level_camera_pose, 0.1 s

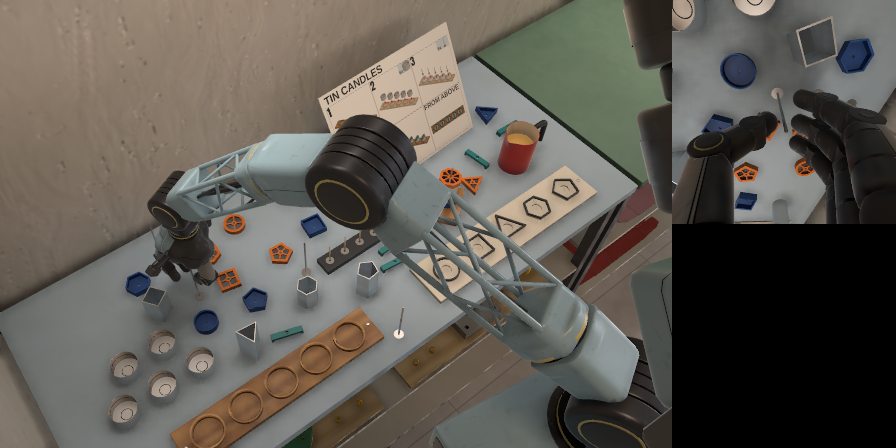R -307 1236 758, -9 99 8, -77 -12 62, 14, tips 0 -19 175, 30 18 178, 0 18 178, -30 18 178. Base. Camera 1349, 0 81 58, 100 0 0
R423809440491599508423488562014t500500500i500500500m500500500r500500500 B500500500

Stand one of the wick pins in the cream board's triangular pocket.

R423816440490599508424487563013t500500501i500500501m500500501r500500501
